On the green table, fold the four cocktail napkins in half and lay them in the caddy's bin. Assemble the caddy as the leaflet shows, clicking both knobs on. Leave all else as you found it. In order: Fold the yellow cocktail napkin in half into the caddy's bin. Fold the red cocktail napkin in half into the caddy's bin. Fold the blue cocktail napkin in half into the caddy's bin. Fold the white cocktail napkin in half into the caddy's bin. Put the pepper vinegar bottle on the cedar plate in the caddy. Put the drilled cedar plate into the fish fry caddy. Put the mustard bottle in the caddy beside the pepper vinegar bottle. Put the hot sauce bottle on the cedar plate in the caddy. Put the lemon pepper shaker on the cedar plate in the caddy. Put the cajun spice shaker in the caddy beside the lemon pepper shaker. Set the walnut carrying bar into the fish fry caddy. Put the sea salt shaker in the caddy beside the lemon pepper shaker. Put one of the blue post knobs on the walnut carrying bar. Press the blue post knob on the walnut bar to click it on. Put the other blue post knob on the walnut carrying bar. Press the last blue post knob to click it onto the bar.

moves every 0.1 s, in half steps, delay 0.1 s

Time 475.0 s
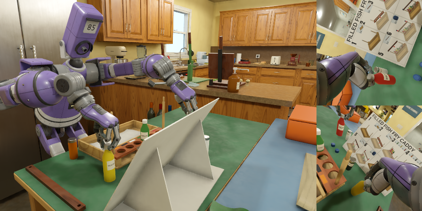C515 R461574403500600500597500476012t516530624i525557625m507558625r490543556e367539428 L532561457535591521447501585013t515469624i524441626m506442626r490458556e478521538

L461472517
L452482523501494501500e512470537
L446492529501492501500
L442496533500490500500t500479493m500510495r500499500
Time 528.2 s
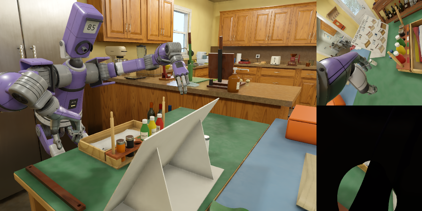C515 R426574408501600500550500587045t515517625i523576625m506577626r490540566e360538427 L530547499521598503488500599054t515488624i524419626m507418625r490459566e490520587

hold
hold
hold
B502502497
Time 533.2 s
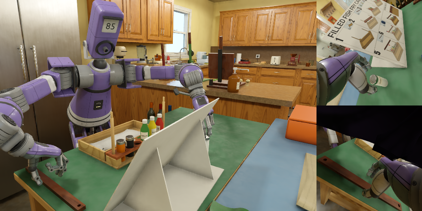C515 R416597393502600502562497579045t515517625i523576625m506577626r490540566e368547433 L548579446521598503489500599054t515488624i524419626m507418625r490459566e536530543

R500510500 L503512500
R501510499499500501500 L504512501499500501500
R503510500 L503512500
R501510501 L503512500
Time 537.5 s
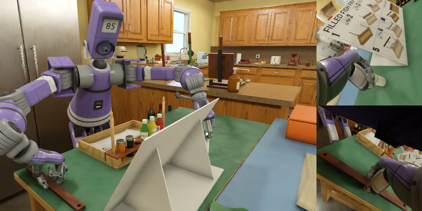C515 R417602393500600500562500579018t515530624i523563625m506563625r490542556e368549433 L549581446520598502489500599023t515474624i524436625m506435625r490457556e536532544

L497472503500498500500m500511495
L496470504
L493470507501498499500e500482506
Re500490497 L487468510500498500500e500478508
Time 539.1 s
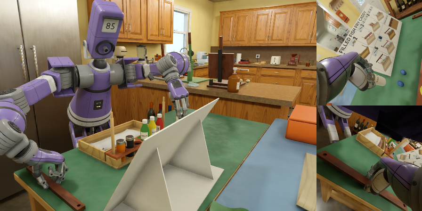C515 R417602393500600500562500579018t515530624i523563625m506563625r490542556e368548433 L520563452520598506470500595023t515474624i524437625m506435625r490457556e534520542

L432498481500488500500
L435498478500488500500
L438502475500486500500
L443506472501484501500
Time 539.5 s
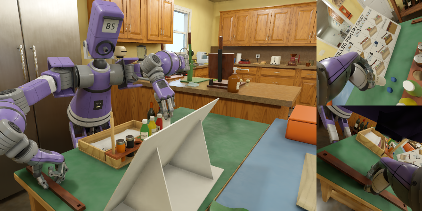C515 R417602393500600500562500579018t515530624i523563625m506563625r490542556e368548433 L506563448520598508461501592023t515474624i524437625m506435625r490457556e529518530

L445508471500484500500e466488441
L447508474500486500500e464488445
Rt502525491i498487495m499487495r499501500 L453508476500488500500
L459510482500488500500
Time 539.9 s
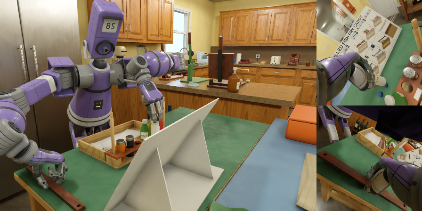C515 R417602393500600500562500579018t515530624i523563625m506563625r490542556e368548433 L495565443518598510451500587023t515474624i524437625m506435625r490457556e522516519

L465510488500490500500
L470510496500492500500
L472510503500492500500
L472510509500492500500
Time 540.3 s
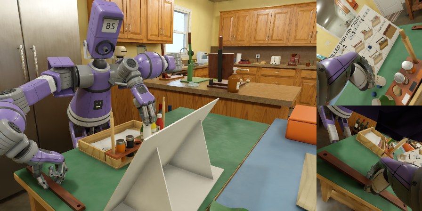C515 R417602393500600500562500579018t514530624i523563625m506563625r489543556e368548433 L488567442518598511445500584023t515474624i524437625m506435625r490457556e518517513

L473510513500494500500
L476510516500496500500
L477508517500496500500t503475492
L479508519500494500500
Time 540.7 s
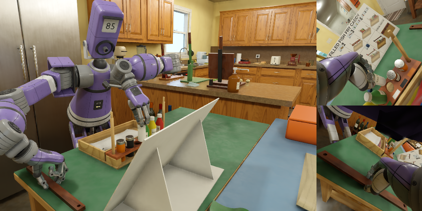C515 R417602393500600500562500579018t514530624i523563625m506563625r489543556e368548433 L483569445517598512442500582023t515474624i524437625m506435625r490457556e516517511

L479508519e491492494
L486506514500496500500e493492496
Le496500496
hold
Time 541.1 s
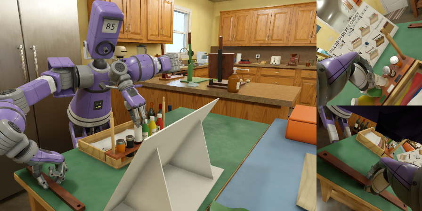C515 R417602393500600500562500579018t514530624i523563625m506563625r489543556e368548433 L480570448517598512440501580023t515474624i524437625m506435625r490457556e515517510

hold
hold
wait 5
L499500499500500503500
L499502499501500507500
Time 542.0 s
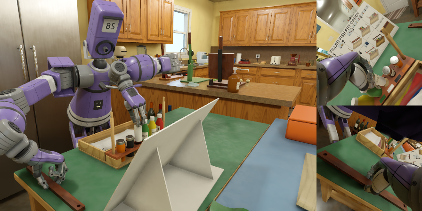C515 R417602393500600500562500579018t514530624i523563625m506563625r489543556e368548433 L480570447517598512440500580023t515474624i524437625m506435625r490457556e515517510

L499506499501500507500
L499506499501500504500
L500506500
L500508500
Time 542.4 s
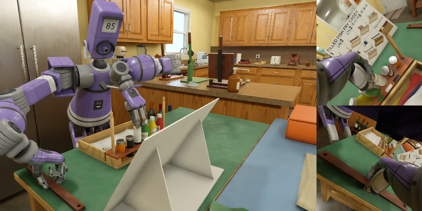C515 R417602393500600500562500579018t514530624i523563625m506563625r489543556e368548433 L480572447513598513440497580023t515474624i524437625m506435625r490457556e516518510

L500510500
L500510500
L500510500
L500510500
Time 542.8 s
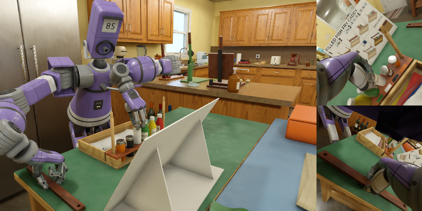C515 R417602393500600500562500579018t514530624i523563625m506563625r489543556e368548433 L480574447513598513440497580023t515474624i524437625m506435625r490457556e516520510

L500510500
L499512501
L499512501
L500512500
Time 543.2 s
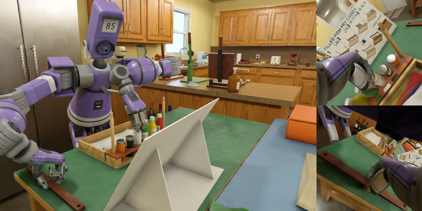C515 R417602393500600500562500579018t514530624i523563625m506563625r489543556e368548433 L480576447513598513440497580023t515474624i524437625m506435625r490457556e516521510

L500512500
Rt501525491m500487494 L500512500
L500512500
L500510500
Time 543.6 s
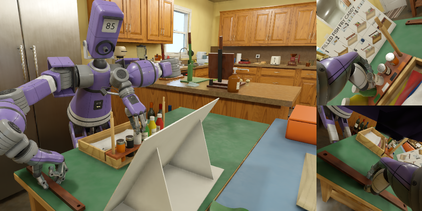C515 R417602393500600500562500579018t514530624i523563625m506563625r489543556e368548433 L480579447513598513440497580023t515474624i524437625m506435625r490457556e516523510

L500510500
L500512500
L500512500
L500510500e500498500
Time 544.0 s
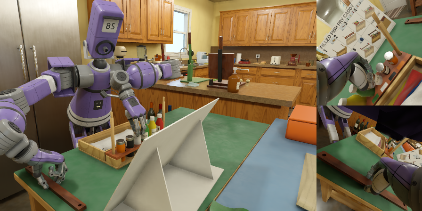C515 R417602393500600500562500579018t514529624i523563625m506563625r489543556e368548433 L480581447513598513440497580023t515474624i524437625m506435625r490457556e517524509

L500508500
L500506500
L500506500
L500506500
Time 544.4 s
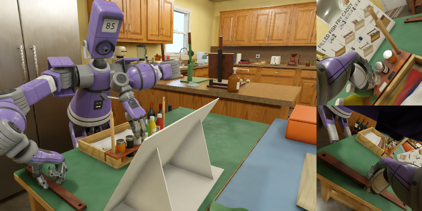C515 R417602393500600500562500579018t514529624i523563625m506563625r489543556e368548433 L480583447513598513440497580023t515474624i524437625m506435625r490457556e516524509

L500506500
L500500500
hold
hold
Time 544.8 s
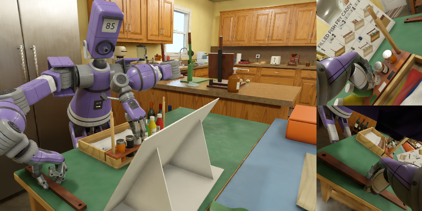C515 R417602393500600500562500579018t514529624i523563625m506563625r489543556e368548433 L480583447513598513440497580023t515475624i524437625m506436625r490457556e516524509

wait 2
L500500500
Li497513496m499510496
Lt501488497i498506498m500505498
L500502500t500501500i501500500m501500500
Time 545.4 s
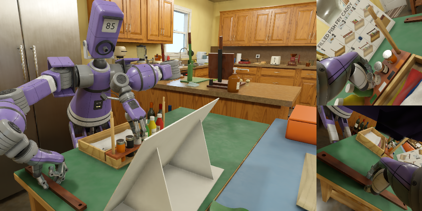C515 R417602393500600500562500579018t514529624i523562625m506563625r489543556e368548433 L480583447513598513440497580023t515475624i524436625m506435625r490457556e516524509

Li501499500m500499500
Rt503525491 Lt500501500i500499500m500498500
Lt500501500i500498500m500498500
Lt500503500i500497500m500497500
Lt500508500i500489500m500491501r500502504
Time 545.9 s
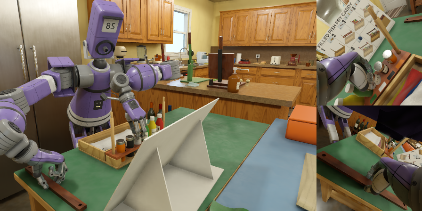C515 R417602393500600500562500579018t514529624i523562625m506563625r489543556e368548433 L480583447513598513440497580029t515478624i525434625m507433625r490457556e516524509

Lt500507500r500501505
Lt500503500i499493500r500501506
Lr500501506
Lm500499500r500501505
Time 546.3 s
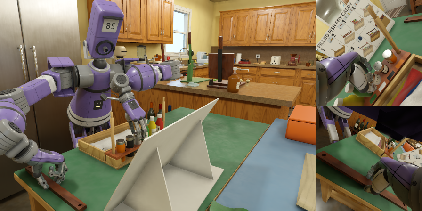C515 R417602393500600500562500579018t514529624i523562625m506563625r489543556e368548433 L480583447513598513440497580044t515484624i524424626m507425626r490459561e516524509

hold
hold
Lr500500501
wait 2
L499482499
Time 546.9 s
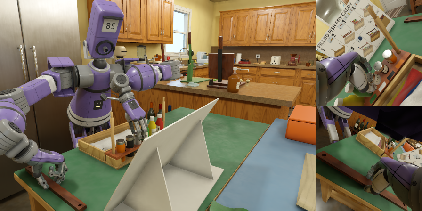C515 R417602393500600500562500579018t514529624i523562625m506563625r489543556e368548433 L480583447513598513440497580044t515483624i524424626m507424626r490460566e516524509

L496466499497502500500
L497458497
L499458499
L501460499499504501500
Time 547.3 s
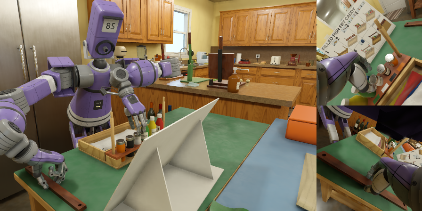C515 R417602393500600500562500579018t514529624i523562625m506563625r489543556e368548433 L479576447513598512441498581044t515483624i524424626m507424626r490460566e516521510

L503460497499508501500
L507460496497514500500
L511458494497518500500t500497500i500503500m500504500e514480523
L516460493497522503500i500502500m500502500e520480531
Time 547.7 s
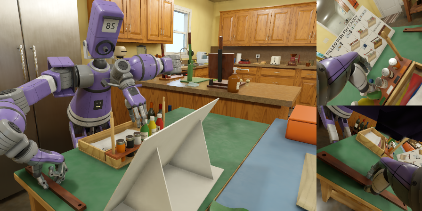C515 R417602393500600500562500579018t514529624i523562625m506563625r489543556e368548433 L481567446514599509448499586043t515483624i524424626m507425626r490460566e518517513

L520466491496526504500t500489498i500506499m500506498r500500498
L524482493497528503500t500496500i500503500m500502500r500501500
L523490494497528503500t500492499i500505499m500505499r500500499
L524498496496530504500t500502501i500500501m500500501r500500501
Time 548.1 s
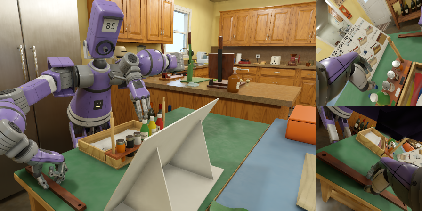C515 R417602393500600500562500579018t514529624i523562625m506563625r489543556e368548433 L485562444513599505466500594031t515475624i524430625m507429625r490460565e523517520

L527500496496534504500i500499500m500499500
L530502496497536506500
L531502497497536506500
L533500498496536504500
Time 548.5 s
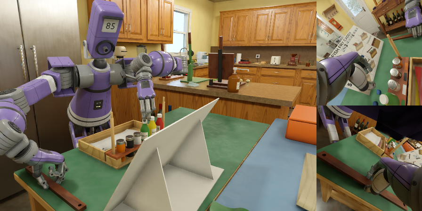C515 R417602393500600500562500579018t514529624i523562625m506563625r489543556e368548433 L491563443509600499490501600033t515477624i524429625m507429625r490460566e529521528

Rt504525492 L531500500494538506500
L531500500496540507500e520516537
L530500501497538506500
L528502503497540506500
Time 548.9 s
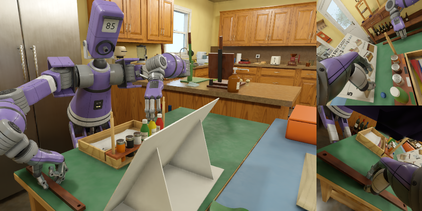C515 R417602393500600500562500579018t515529625i523562625m506562625r489543556e368548433 L497562443505600495517504598033t515477624i524429625m507428625r490460566e533525535

L524506504497540506500
L524512504500540506500
L521518504501538504500
L520524503500536506500
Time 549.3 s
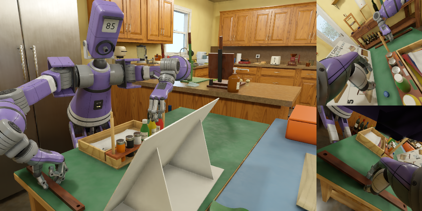C515 R417602393500600500562500579018t515529625i523562625m506562625r489543556e368548433 L501565444499600494544506590033t515477624i524429625m507428625r490460566e534530537

L517528503499534504500
L514530503500532503500
L511532503500530503500
L509532503501528504500
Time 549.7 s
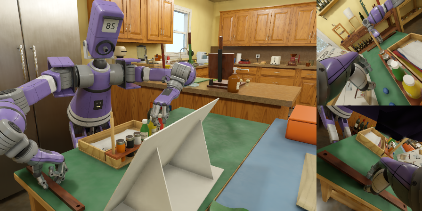C515 R417602393500600500562500579018t515529625i523562625m506562625r489543556e368548433 L504571444494600494563508577033t515477624i524429625m507428625r490460566e534537536

L507532501501526504500
L504534501500522503500e494514486
L504538501499516501500
L503544503500512500500
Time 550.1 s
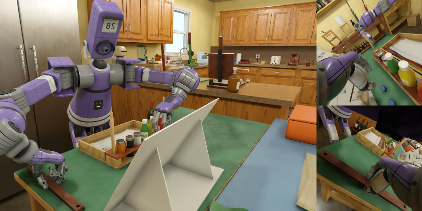C515 R417602393500600500562500579018t515529625i523562625m506562625r489543556e368548433 L505578444491600495574510566033t515477624i524429625m507428625r490460566e532540533

Rt502526491 L500548503501508501500
L500550503501508501500
L500548503501508501500
L500546503501508501500
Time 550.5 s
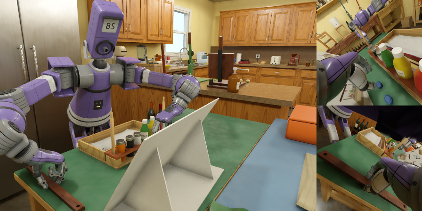C515 R417602393500600500562500579018t515529625i523562625m506562625r489543556e368548433 L505588445490599497578510561033t515477624i524429625m507428625r490460566e531546532

L499544501499506501500
L500528500
L500510500500502500500
hold
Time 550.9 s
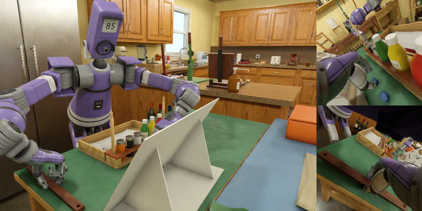C515 R417602393500600500562500579018t515529625i523562625m506562625r489543556e368548433 L505594445489599497580511559033t515477624i524429625m507428625r490460566e531549532

hold
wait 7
L500502500
L500506500
L501512501
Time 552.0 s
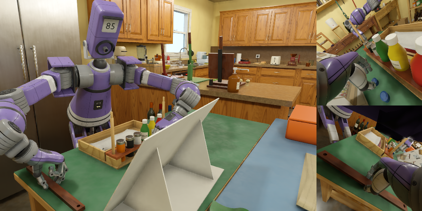C515 R417602393500600500562500579018t515529625i523562625m506562625r489543556e368548433 L505594445489599497580511559033t515477624i524429625m507428625r490460566e530549531

L500512500
L500512500
L500512500500498500500
L503514500
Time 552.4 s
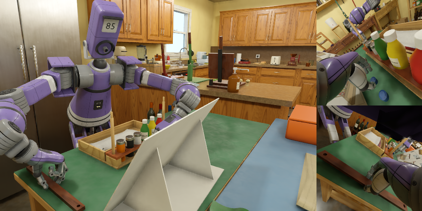C515 R417602393500600500562500579018t515529625i523562625m506562625r489543556e368548433 L505596445489599497580511559033t515477624i524429625m507428625r490460566e530551532

L501512499e500498500
L500512500
L500512500
L501514501
